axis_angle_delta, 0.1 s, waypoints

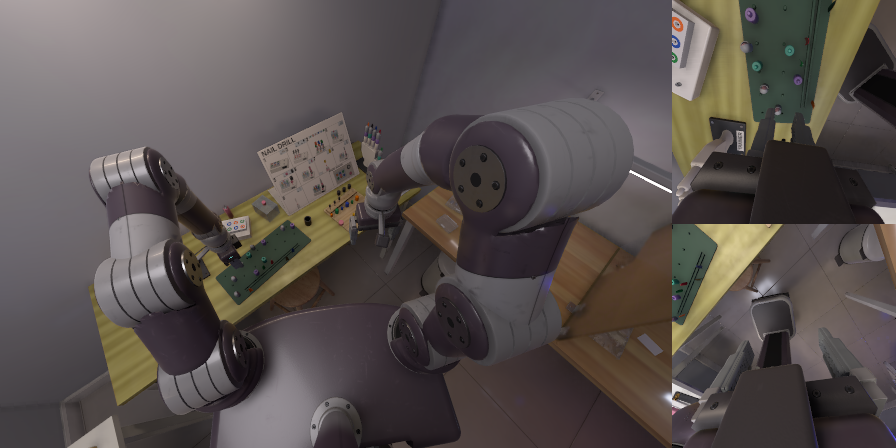R 316 -150 1115, 0 0 -100, 0 -100 0, 94. L 395 281 914, 0 1 -100, -86 -50 0, 26. Base. Camera 11 -9 1675, 54 -8 -84, -14 -99 0

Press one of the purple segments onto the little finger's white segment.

right position: 0.0 0.1 0.0; rotation: 0.88 -0.48 0.03 0.1
left position: 0.3 -2.1 -1.2; rotation: -0.92 0.31 0.24 0.8
base: 0.0 0.0 -0.1
